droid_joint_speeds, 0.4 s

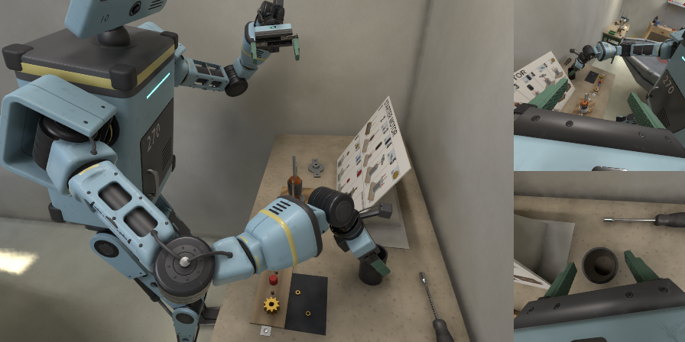R joints 69 35 -62 81 -135 60 30, 639 -226 82, 54 12 -84, 22 -98 0, 88. L joints 61 43 -8 114 -67 86 -26, 415 190 439, 8 -92 -39, -100 -9 0, 110. Torso joints 487. Base. Camera 455 -745 695, -11 81 -57, 99 8 -9

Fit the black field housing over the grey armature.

[-0.02, -0.02, -0.01, -0.05, -0.01, -0.04, -0.02, 0.20, 0.00, 0.00, 0.00, 0.00, 0.00, 0.00, 0.00, 0.00, 0.000, 0.000, 0.000, 0.000]
